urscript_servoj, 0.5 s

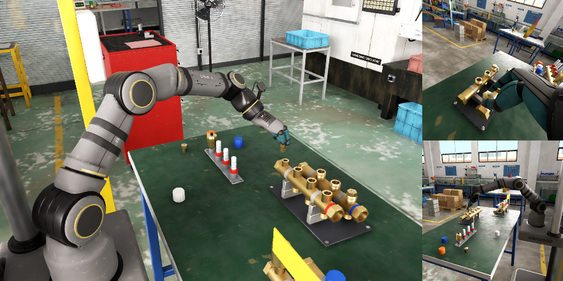R joints -37 40 -17 69 -37 61 130, 624 138 161, 47 9 -88, 18 -98 0, 9, tips 12 24 104, 13 52 106, 5 38 52. Torso joints 534. Base. Camera 124 -589 620, 32 83 -46, 92 -38 -4
servoj([-0.6492, 0.7028, -0.2968, 1.2099, -0.6477, 1.0708, 2.2704])
rq_move(227)
set_thumb([0.012, 0.024, 0.104])
set_index([0.013, 0.052, 0.106])
set_middle([0.005, 0.038, 0.052])
set_torso([0.534])
set_base([0.000, 0.000, 0.0000])

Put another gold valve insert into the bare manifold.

servoj([-0.3477, 0.9808, -0.3136, 0.8138, -0.5368, 1.0980, 2.1223])
rq_move(255)
set_thumb([0.013, 0.036, 0.102])
set_index([0.015, 0.041, 0.102])
